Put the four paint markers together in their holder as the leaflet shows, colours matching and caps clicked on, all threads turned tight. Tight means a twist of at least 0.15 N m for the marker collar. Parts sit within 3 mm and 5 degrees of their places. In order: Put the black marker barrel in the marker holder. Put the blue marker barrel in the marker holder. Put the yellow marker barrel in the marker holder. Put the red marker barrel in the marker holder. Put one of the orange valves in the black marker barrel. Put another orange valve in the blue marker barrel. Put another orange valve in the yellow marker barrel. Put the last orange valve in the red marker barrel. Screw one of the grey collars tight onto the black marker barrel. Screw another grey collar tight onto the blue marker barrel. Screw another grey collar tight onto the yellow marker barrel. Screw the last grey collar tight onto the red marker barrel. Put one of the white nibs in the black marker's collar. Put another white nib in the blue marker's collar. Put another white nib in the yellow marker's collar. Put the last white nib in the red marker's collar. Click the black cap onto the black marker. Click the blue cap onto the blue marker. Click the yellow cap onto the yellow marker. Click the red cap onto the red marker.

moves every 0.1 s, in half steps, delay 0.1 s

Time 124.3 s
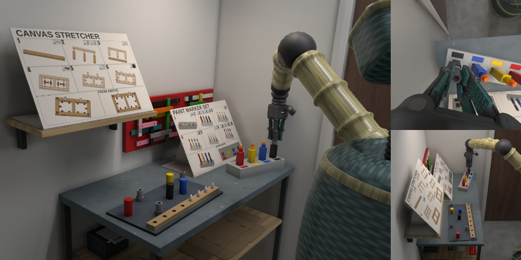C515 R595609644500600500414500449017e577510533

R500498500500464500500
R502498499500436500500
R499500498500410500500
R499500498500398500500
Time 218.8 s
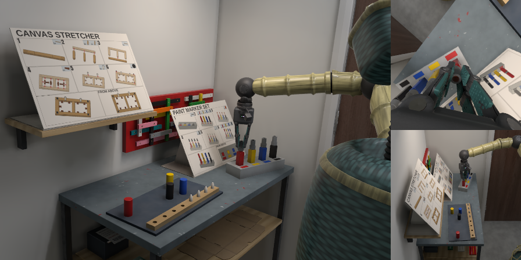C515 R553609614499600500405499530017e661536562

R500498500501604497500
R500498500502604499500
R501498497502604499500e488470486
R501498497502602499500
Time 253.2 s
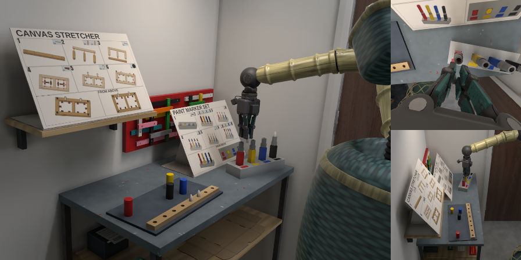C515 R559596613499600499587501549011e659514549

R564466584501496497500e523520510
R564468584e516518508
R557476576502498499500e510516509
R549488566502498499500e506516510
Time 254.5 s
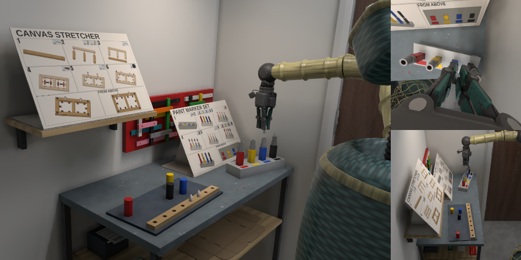C515 R579594638500600500585500552011e664523554

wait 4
R499498498
hold
hold
R498506496
R500514496
R501522497
R500526500
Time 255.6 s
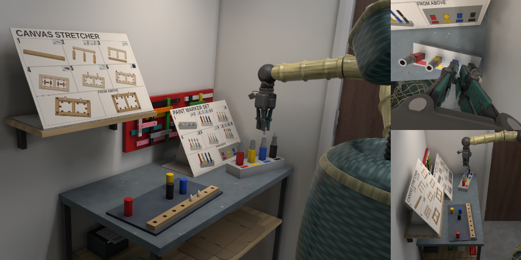C515 R579596637500600500585500552011e664523554

R500522500
R499512498
hold
R499500498
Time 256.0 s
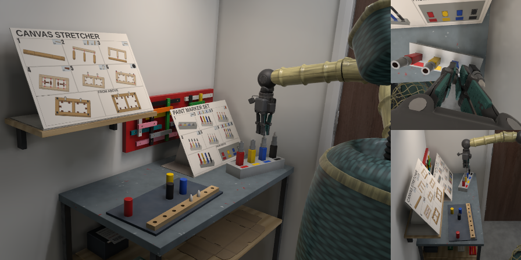C515 R579601637500600500585500552011e664524555

hold
hold
R499504498
R499508498
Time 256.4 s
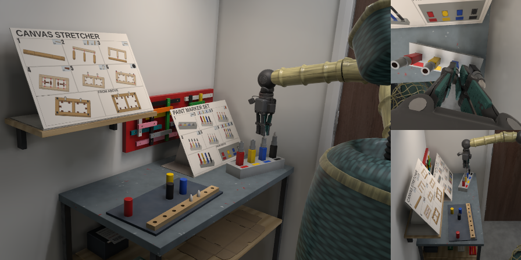C515 R579601637500600500585500552011e664524555

R499510498
R499508498e504508505
R499506498
R499502498500500500513
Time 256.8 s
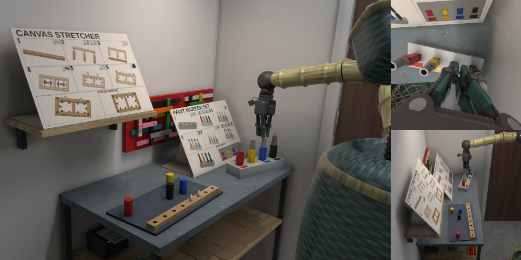C515 R579603637500600500585500552011e665525555

hold
hold
hold
R500498500
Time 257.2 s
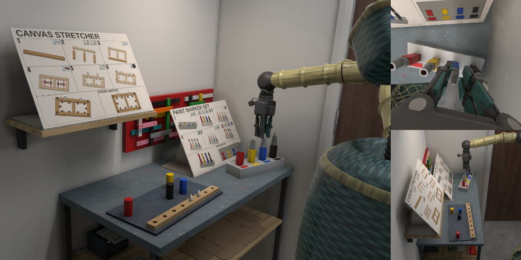C515 R579603637500600500585500552024e665525555

R500486500
R497468497
R490450487
R480442473500498500500
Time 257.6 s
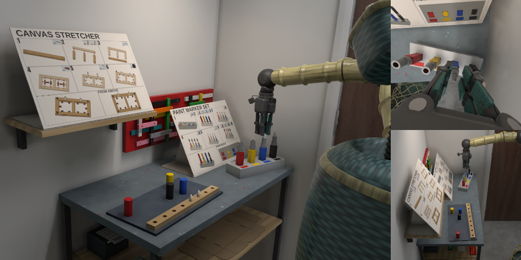C515 R579598636500600500585500552024e664523554

R462452449e493474483
R445472428e489474483
R436492416e485474485
R432506413500498500500e480474489
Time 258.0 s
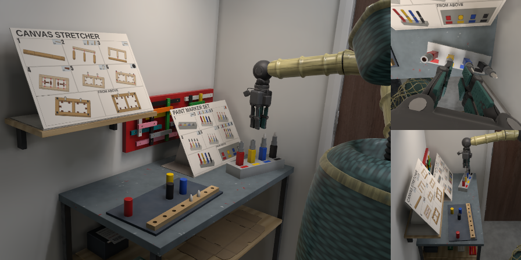C515 R568591623500600500585500553024e662517550

R434516412e477476490
R435522414500498500500e472480490
R435524414e467482492
R435526414e463482494
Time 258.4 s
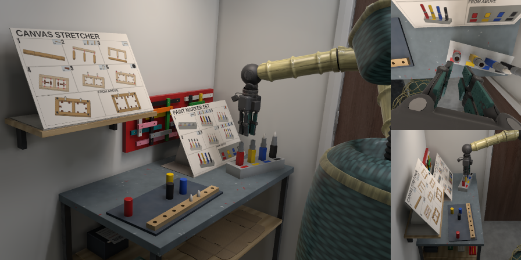C515 R555595607500600501584499554024e658513548

R435528414498498501500e461482494
R435530414e455484495
R435530414e451484492
R437530415e449484491
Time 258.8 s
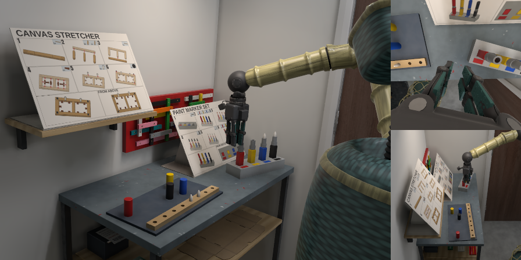C515 R539602586500600500584499555024e646508546

R437528415e444486490
R436528416498498501500e440486490
R436530416e435488490
R436530416501498502500e435488488
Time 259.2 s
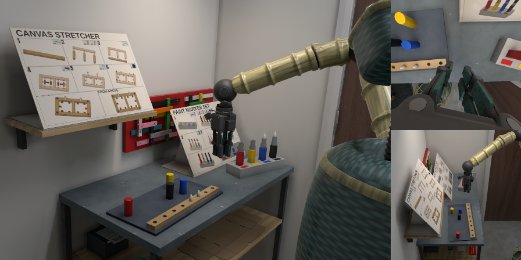C515 R525609568501600500583499555024e632504544

R436528416501498502500e431490485
R436530416e429492484
R440534423498498501500e429496486
R447538433e433500489
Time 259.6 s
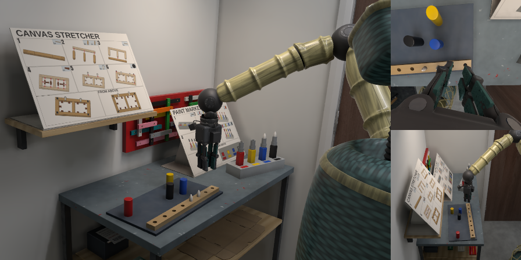C515 R511615551501600500582499557024e616502540

R463544451e446506494
R480546472e461512501
R491536489e480512504
R498522496e491508506
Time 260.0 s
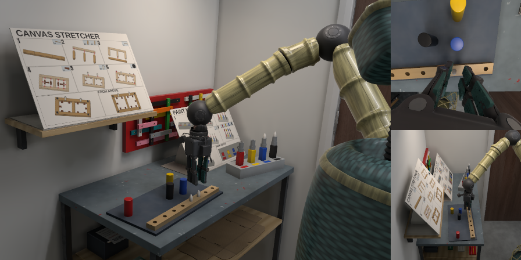C515 R505624543501600500582499557024e608503540

R500510500
hold
hold
hold
hold
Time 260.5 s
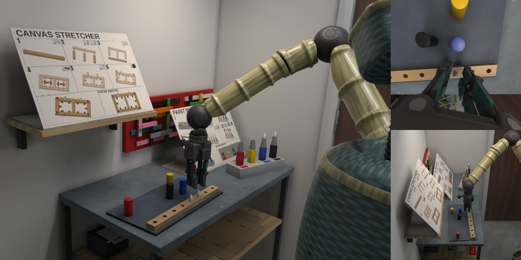C515 R505626543500600500582500557024e606504540

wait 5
R500500500
hold
hold
R502510499
R504522498
R502530499
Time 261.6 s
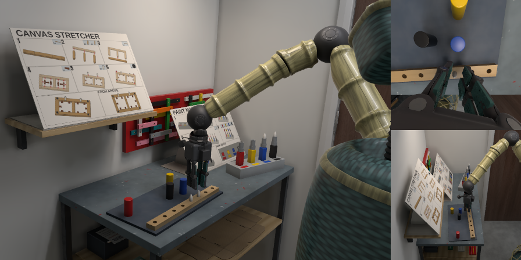C515 R505628543500600500582500557024e606505541

R500532500
R500524500
R500514500
R499506498
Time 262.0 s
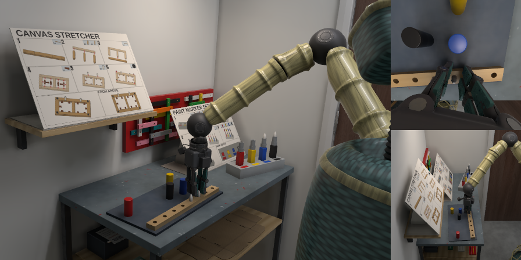C515 R505634544500600500582500557024e603506542

hold
hold
R502500499500500500476
hold
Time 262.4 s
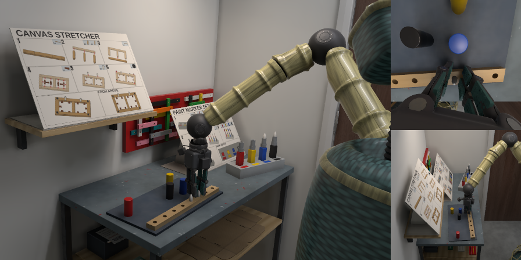C515 R505634543500600500582500557023e603506541

hold
hold
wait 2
R500484500e510498503
R500468500e519494499
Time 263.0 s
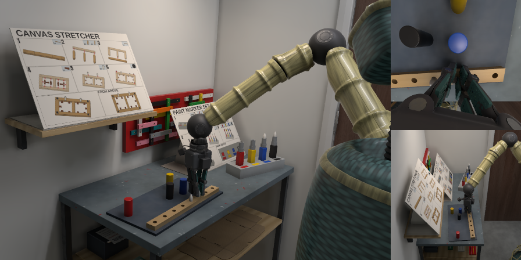C515 R505634543500600500582500557011e603506541

R502448506e528486495
R509436516e538482493
R527434539e555486501
R543442562e569494511
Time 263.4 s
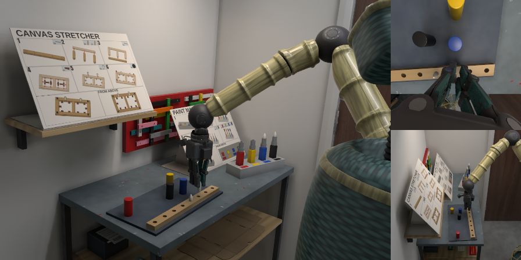C515 R506624545500600500582500557011e609504541

R553452578500502500500e574502517
R557458582e573506515
R558462584e569508515
R559464586501502497500e564512513
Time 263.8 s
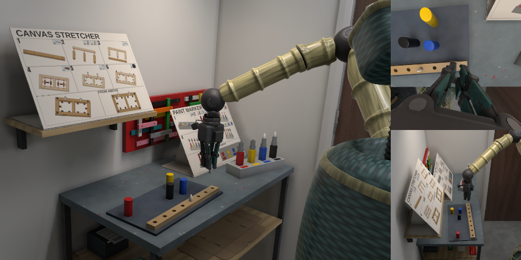C515 R517613560499600500583501556011e625504543

R557466587e559512513
R559468586502502499500e557514511
R559466586502502499500e554512510
R559466586e549514508
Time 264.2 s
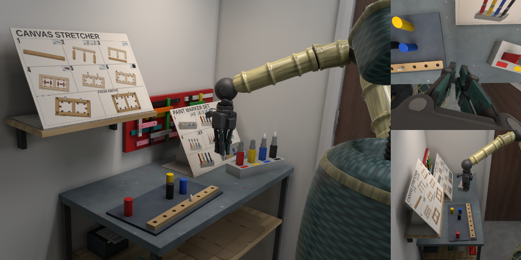C515 R531605579500600500583500555011e639507546

R557466587e544516508
R557466587500502500500e540516508
R559464586e535514507
R559464586502502499500e531516507
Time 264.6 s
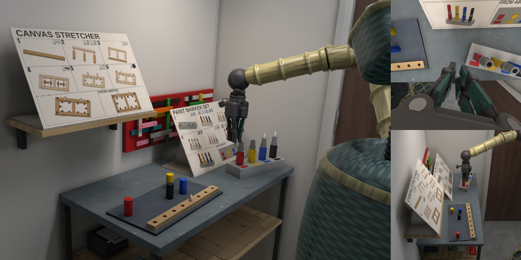C515 R544598598499600499584501554011e650510548

R556466585e525516507
R556468583501502497500e519516510
R552476574e513514510
R544490564e510516509
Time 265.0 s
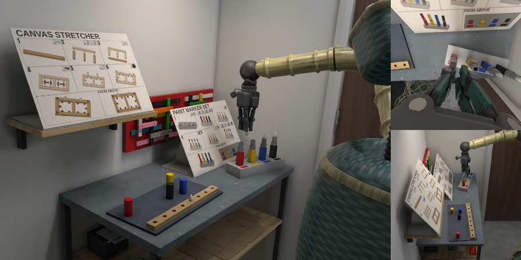C515 R559590618500600499585501553011e657515551

R529510544
R517524526502502499500
R506526510
R500520500
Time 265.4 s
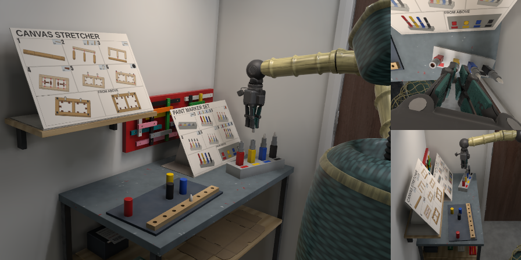C515 R565592627500600500585500552011e657518552

hold
R499502498
hold
hold
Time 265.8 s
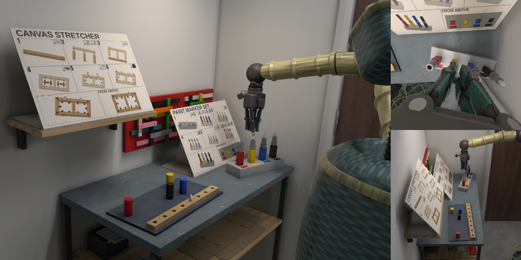C515 R565594627500600500585500552011e657518553

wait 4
R501506497
R501514497
R501522497
R499526498
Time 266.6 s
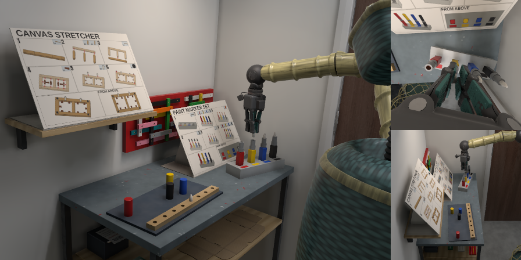C515 R565597627500600500585500552011e658519553

R499522498
R499514498
hold
hold
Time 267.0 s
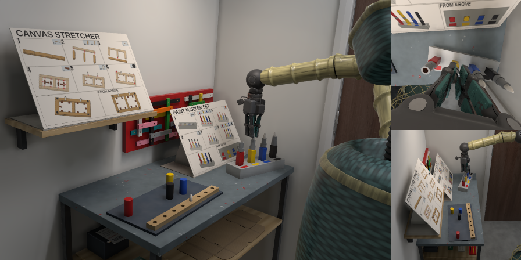C515 R565601627500600500585500552011e657520554

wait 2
R500504500e504508505
R500510500
R499512498
R499508498
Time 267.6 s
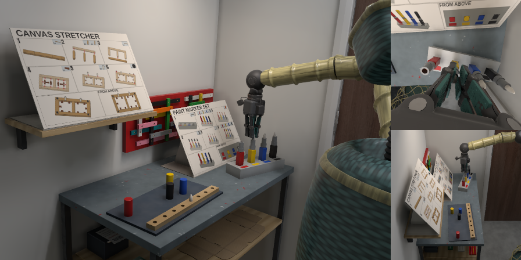C515 R565602627500600500585500552011e658521554

R499504498
R499502498500500500513
hold
hold
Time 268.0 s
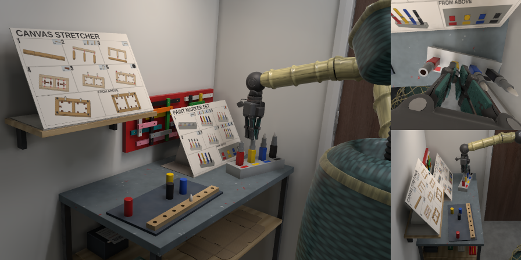C515 R565604627500600500585500552022e658521555

hold
R499496498
R499486498
R497470499
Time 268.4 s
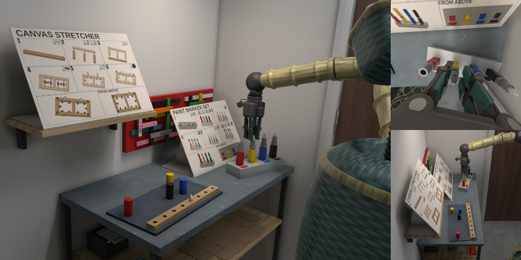C515 R565603627500600500585500552024e658521555

R493450492
R485440480500498500500e498480486
R472454457e497478486
R460480439e489476485
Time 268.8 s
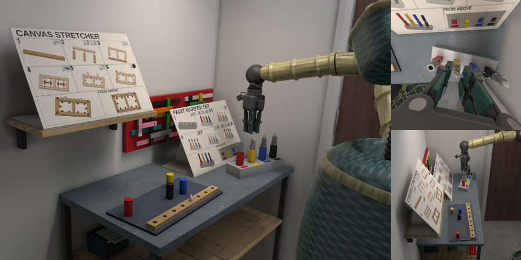C515 R563593624500600500585500553024e657517551

R447504424e481478486
R441518414500498500500e478480489
R440524412e475480491
R440526412e468482491
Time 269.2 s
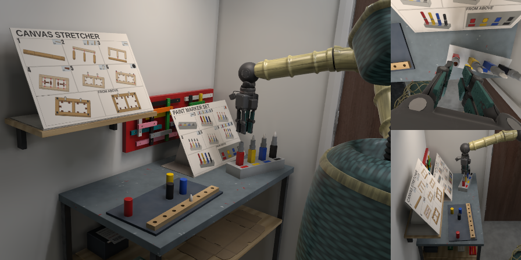C515 R551594607500600500584500554024e652511549

R441526414e464484491
R439526415498498501500e459482491
R441524414e457482490
R440526412500498500500e452484489
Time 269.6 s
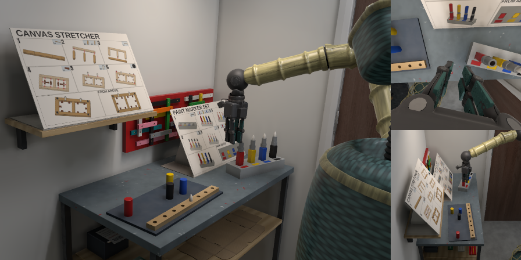C515 R540600591500600500584500554024e646508547

R440526412e450484488
R439526415e445484488
R441526414498498501500e443486487
R441526414e440486486
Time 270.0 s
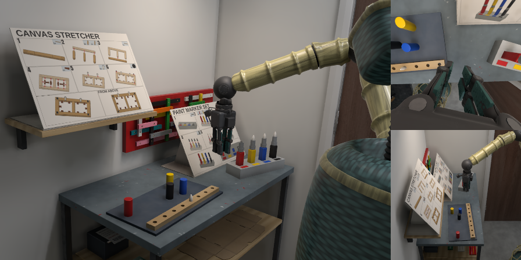C515 R525606570501600501584499555024e631504544

R441524414e439488484
R439524415e434490482
R439526415499498503500e433492480
R442528416e431492479
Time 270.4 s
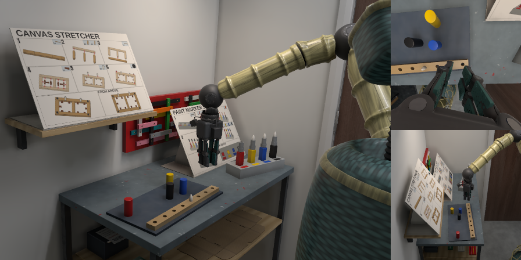C515 R511612552501600500583499556024e616501539

R448532420500498500500e432496480
R452536431e435502483
R465542452
R482542471
